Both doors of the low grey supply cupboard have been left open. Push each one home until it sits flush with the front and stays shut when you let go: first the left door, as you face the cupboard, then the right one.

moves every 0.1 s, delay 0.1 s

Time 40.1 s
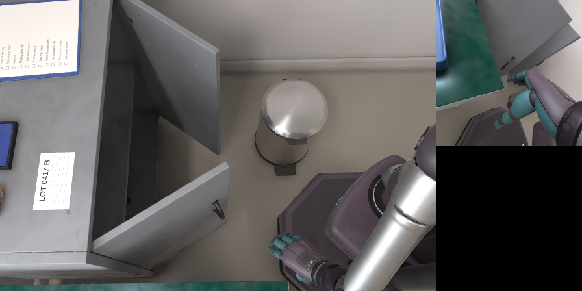C570 R539765265500600500428500570096t515488623i521606624m504606625r487607622l472604602e582643296

hold
R494497510500500501500
R484494524501499503500
R469490534502499505500
R453487535502499506500
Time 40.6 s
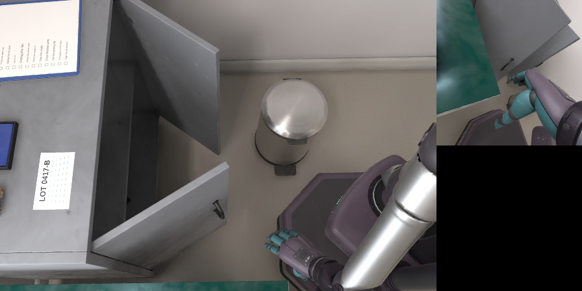C570 R536764268498600501428499569096t515488623i521606624m504606625r487607622l472604602e584643298

R440486528501499506500
R432485521499498506500
R430484518498498505500
R431484518496498505500
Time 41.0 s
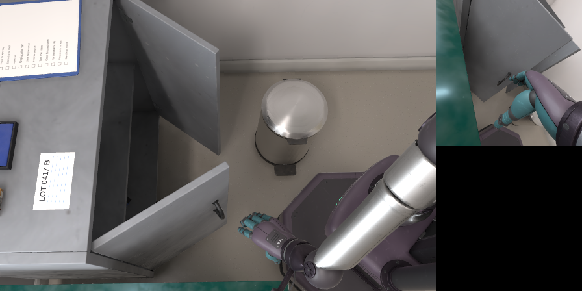C570 R517760277493600501427494568096t515488623i521606624m504606625r487607622l472604602e584643301

R440487524496498505500
R453491532496498505500
R467495537496497505500
R476497537497497505500
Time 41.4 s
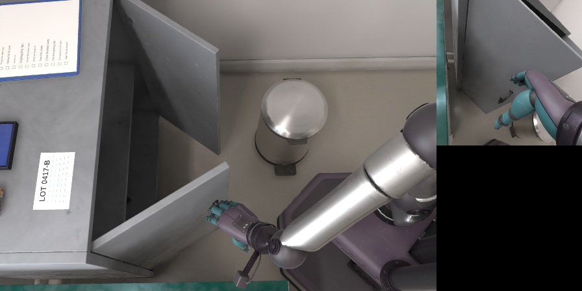C570 R499756284488599496426494567096t515488623i521606624m504606625r487607622l472604602e579644304

R479498537497497505500
R477499539497497506500
R470500544496496506500
R462500549495495507500
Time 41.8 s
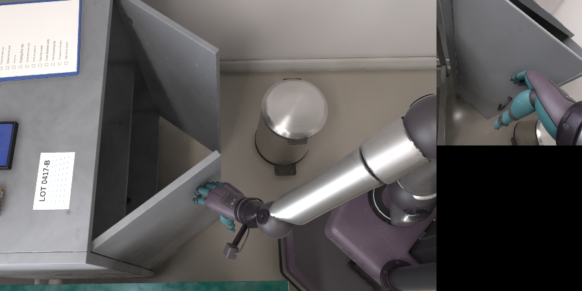C570 R491756296483598493424492564096t515488623i521606624m504606625r488607622l472604602e579644307

R455500551494494507500
R450500549494494508500
R448499545494494508500
R447499539494494508500
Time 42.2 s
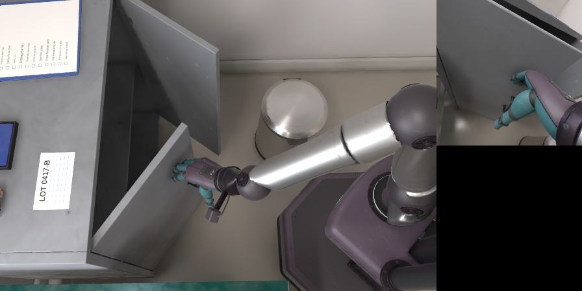C570 R476756311477596485421490560096t515488623i521606624m504606625r487607622l472604602e574646312

R448499532494494507500
R449499526494495507500
R452499520494495506500
R456498516495496506500
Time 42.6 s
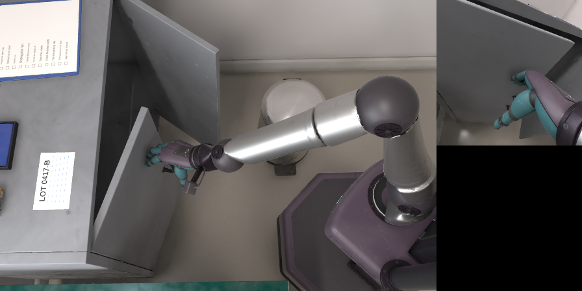C570 R459756321471593477418488555096t515488623i521606624m504606625r487607622l472604602e565652319

R461498511495496505500
R465497508496496504500
R470498506496497504500
R475498503497497503500
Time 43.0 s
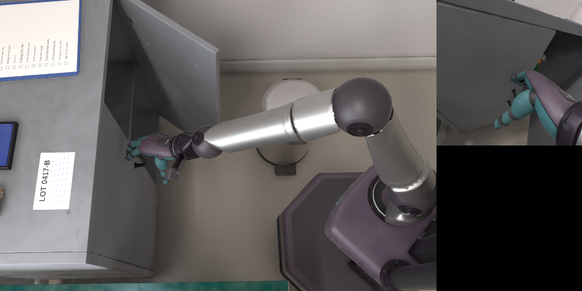C570 R447756325468590471416487552096t515488623i521606624m504606625r487607622l472604602e556658322

R482498503
hold
hold
Ri502508498
